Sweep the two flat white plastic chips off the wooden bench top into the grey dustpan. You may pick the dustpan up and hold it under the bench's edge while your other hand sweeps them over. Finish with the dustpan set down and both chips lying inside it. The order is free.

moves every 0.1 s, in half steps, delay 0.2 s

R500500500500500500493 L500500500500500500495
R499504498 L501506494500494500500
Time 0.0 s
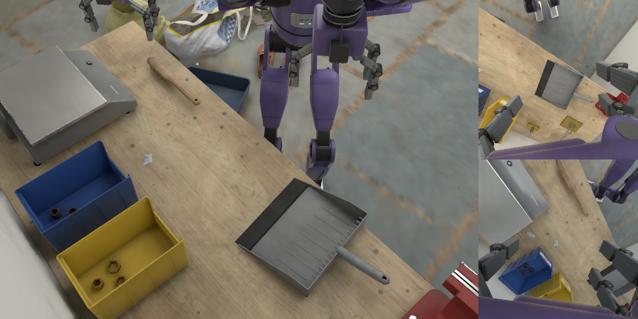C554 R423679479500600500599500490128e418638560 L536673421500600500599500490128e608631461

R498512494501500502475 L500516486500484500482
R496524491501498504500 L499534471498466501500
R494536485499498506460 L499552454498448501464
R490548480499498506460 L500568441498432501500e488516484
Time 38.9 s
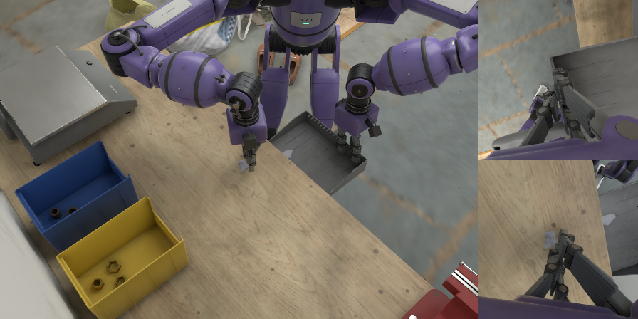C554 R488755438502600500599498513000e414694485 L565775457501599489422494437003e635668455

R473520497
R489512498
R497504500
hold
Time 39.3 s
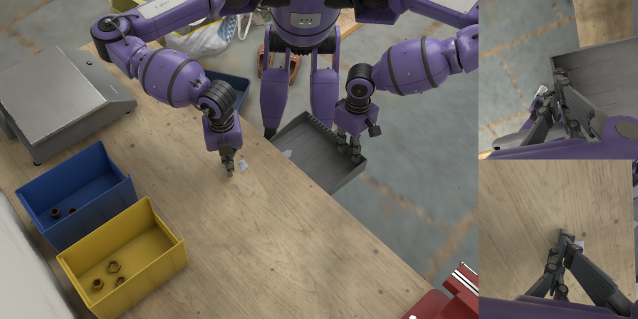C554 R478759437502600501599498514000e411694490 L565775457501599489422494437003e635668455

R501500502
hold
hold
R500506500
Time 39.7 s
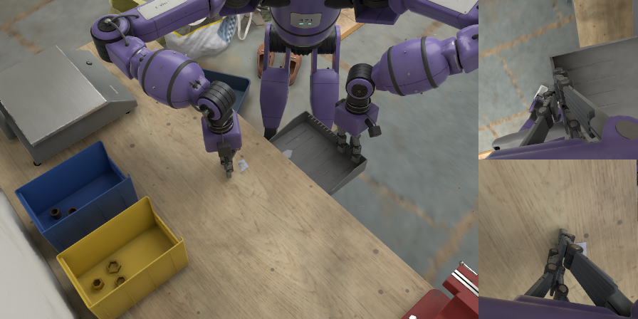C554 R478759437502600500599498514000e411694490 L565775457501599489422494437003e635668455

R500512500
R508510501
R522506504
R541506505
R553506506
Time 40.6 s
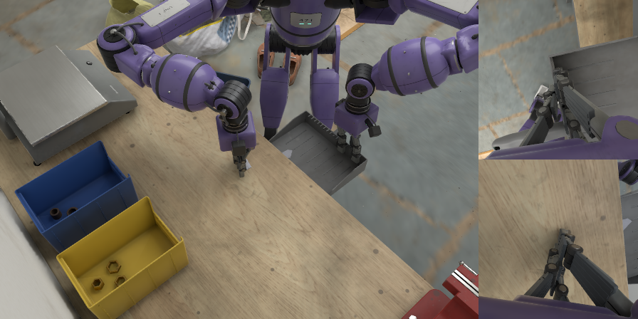C554 R490760439501600500599499513000e418698481 L565775457501599489422494437003e635668455

R560508509
R559508510e537512466
R560510509e537512466
R560510509e540516466
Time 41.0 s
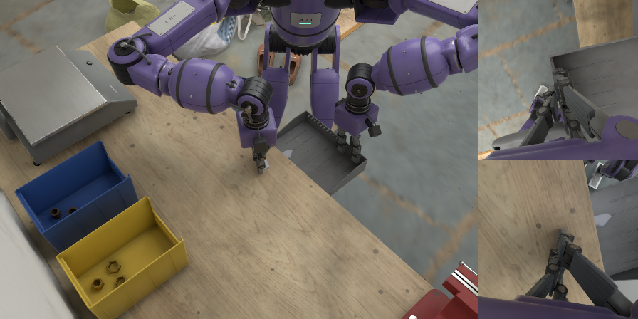C554 R502760440501600500599499513000e425701473 L565775457501599488422494437003e635668455

R559510510e543520467
R559510507e546518467
R557510508e544514469
R557508508
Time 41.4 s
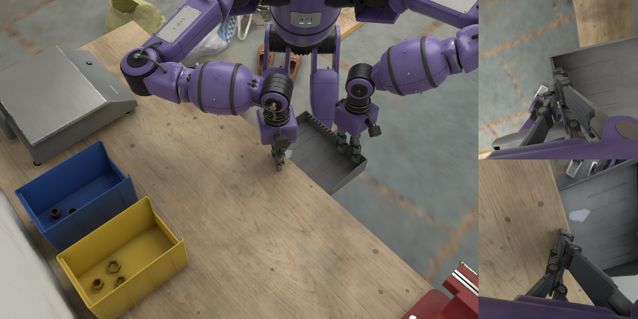C554 R513760442502600500599498514000e432703467 L565775457501599489422494437003e635668455

R556506509
R553506509
R535506504
hold
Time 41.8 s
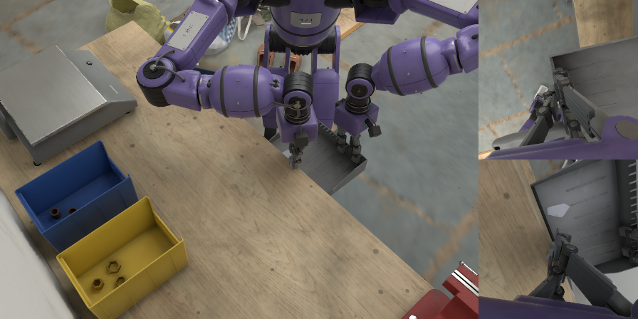C554 R527760444502600500599498514000e445706459 L565775457501599488422494437003e635668455

hold
hold
hold
hold
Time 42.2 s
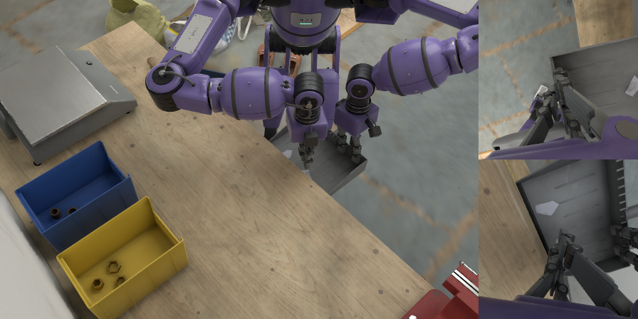C554 R530761444502600501599498514000e446707458 L565775457501599489422494437003e635668455

hold
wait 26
R493488500500500500510 L502498499
R482476503500500500533 L507498495
R469458505 L518498487
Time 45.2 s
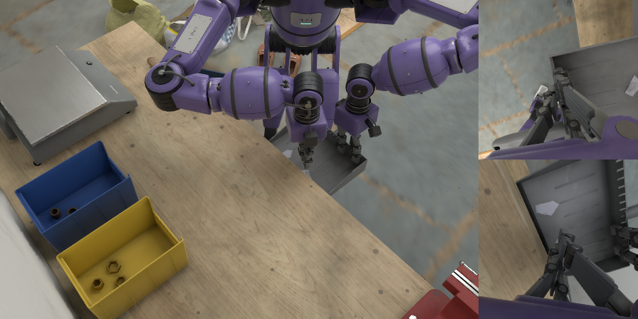C554 R530761444502600501599498514000e445706459 L565775457501599489422494437003e635668456

R455444510500500500540 L529498479
R440434513500500500540 L545500473
R427434518500500500540 L559498470e551490550
R417442525501500502528 L569494480497498502500e558488564
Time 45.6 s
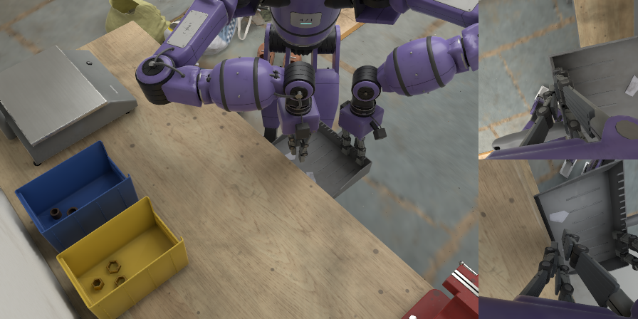C554 R523752445502600500599498514012e440701461 L569774454501599489422494437003e639668459

R411450530 L573488492497498502500
R405458536503500500500 L564472503498500504500
R405460536e423450592 L550452508496500505500
R414468532 L529442509
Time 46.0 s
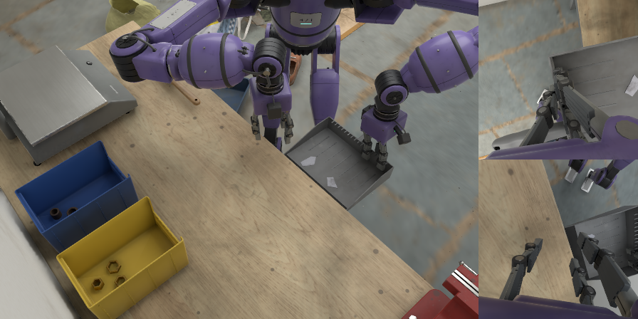C554 R506739450502600500599498514060e424692473 L583774450500599488423493437003e652666472

R427474528 L512436503497498502500
R429474524 L502436496498500504500e515484541
R419468528 L488436487e500478517
R408464534 L470440475e481476484
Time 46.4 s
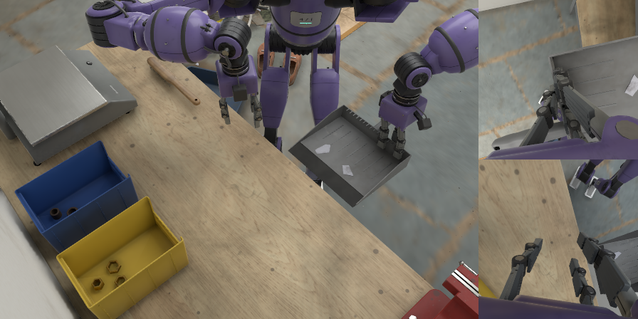C554 R485731458503600500599497514060e407680497 L591760451497599485423489437003e663663492

R405466536 L449460460
R413466530 L433478445
R432474522 L426492438502500499500
R450482516 L421498434
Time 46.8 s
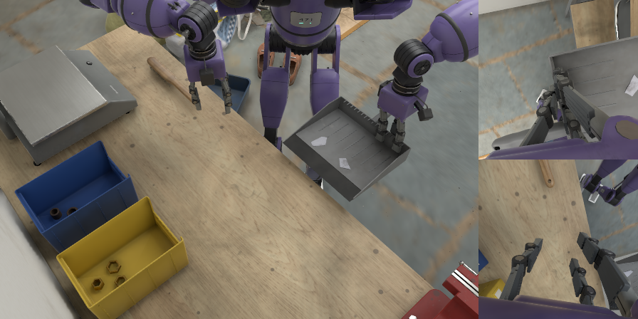C554 R465723465502600500599497514060e402666524 L583749444497599485423488438003e655656481

R471490511 L419502432500500500500
R487496507 L419502432500500500500e408488426
R496498501 L418500431500500500500e409492435
R499500498 L418500431501500502500e412502442
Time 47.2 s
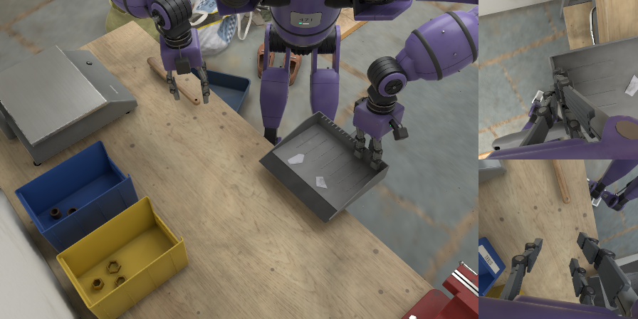C554 R456720469502600501599498514060e402661534 L566749430500599487423492437003e635652462

L419500432501500502500e415506450
L422500433500500500500
L426502438500500500500
L436508445500500500500
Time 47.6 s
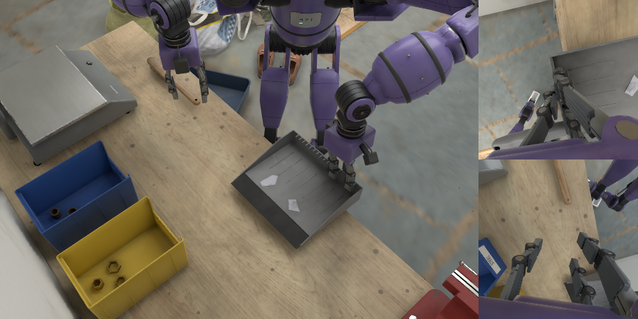C554 R456720469502600501599498514060e402661534 L547750414502599489423495437003e614653449

L449514456500502500500
L464518467500502500500
L480520480500500500500
L490518490500500500500
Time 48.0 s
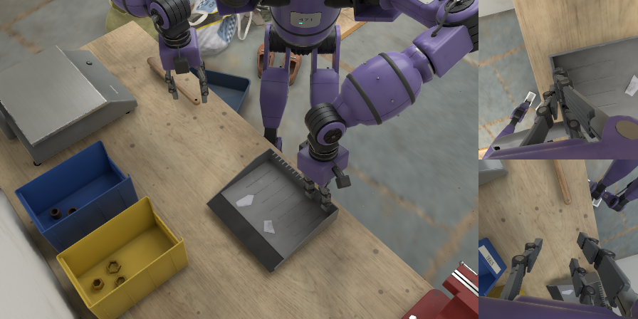C554 R456720468502600501599498514060e402661534 L534753403504600491422497437003e600658443

L497514495
L499510498500500500524
hold
L502504499
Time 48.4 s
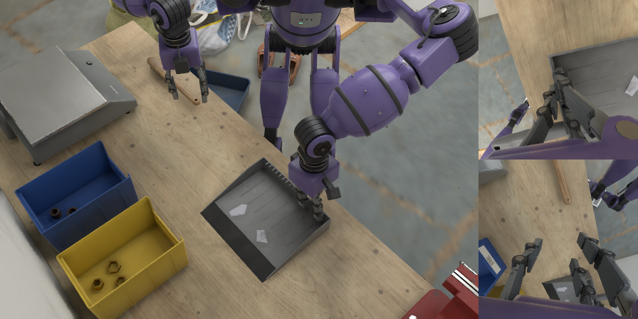C554 R456719469502600501599498514060e402661534 L532756401505599491422498437002e597660442

hold
hold
hold
hold
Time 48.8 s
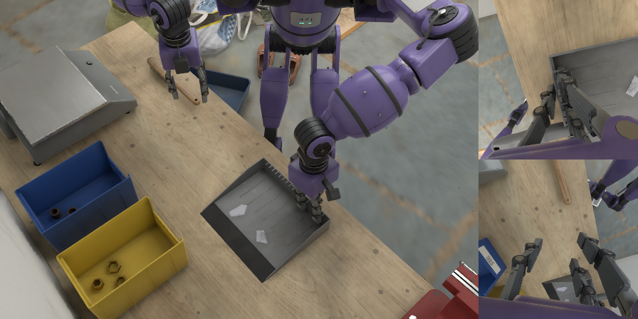C554 R456720469502600501599498514060e402661534 L532757401505600491422498437019e597661442

hold
L500488500
L500476500
L501458502
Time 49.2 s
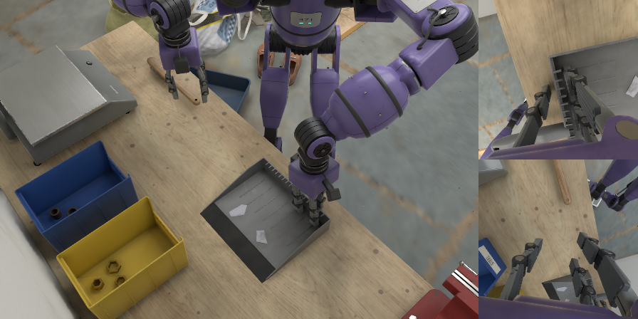C554 R456720469502600501599498514060e402661534 L532756401505600491422498437030e597660442

L507442503502500499508
L521428505e518458519
L534424510500500500520
L550426516
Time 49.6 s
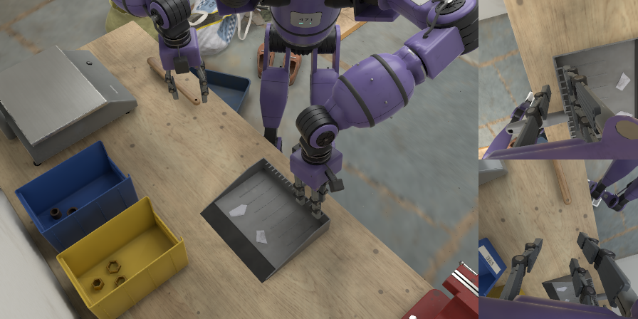C554 R456720469502600501599498514060e402661534 L534744402505600492422499437030e600654445

L562434517500500500528
L556446516
L547460513502500499530
L529476509
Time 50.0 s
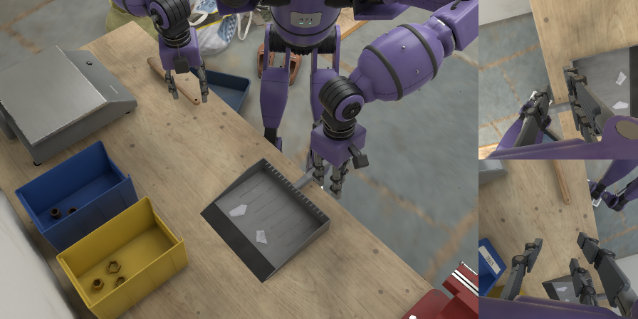C554 R456719469502600501599498514060e402661534 L546729405504599491422498437037e613646452

L512488503
L504496499
hold
L500500500
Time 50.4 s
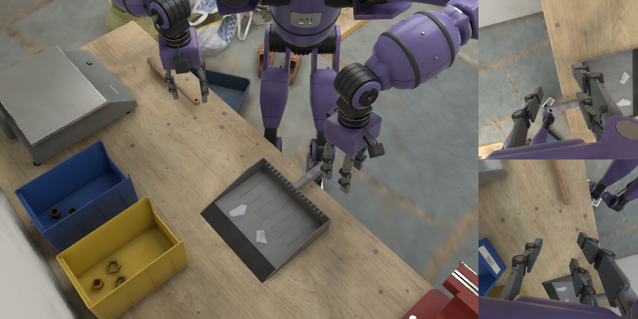C554 R456720469502600501599498514060e402661534 L550725406505600491422498437060e617645454

hold
hold
hold
hold
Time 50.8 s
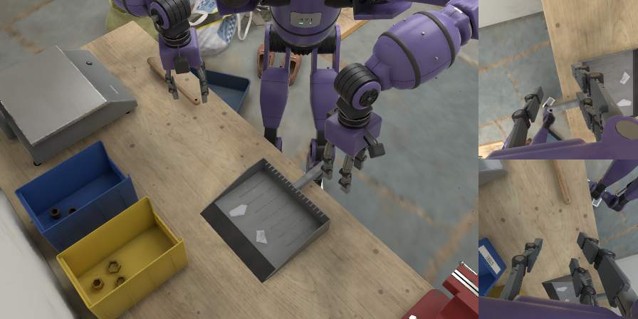C554 R456719469502600501599498514060e402661534 L550725406505600492422499437060e617645454

hold
hold
hold
hold
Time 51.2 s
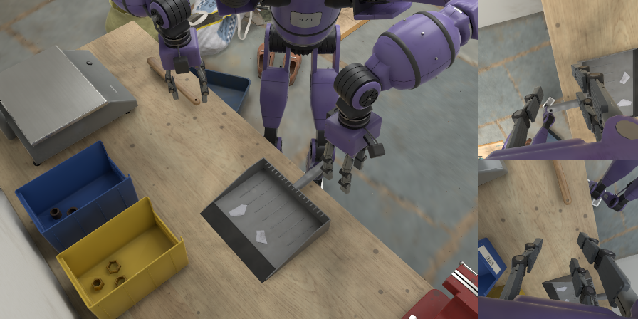C554 R456720469502600501599498514060e402661534 L550725406505600492422499437060e617645454

done
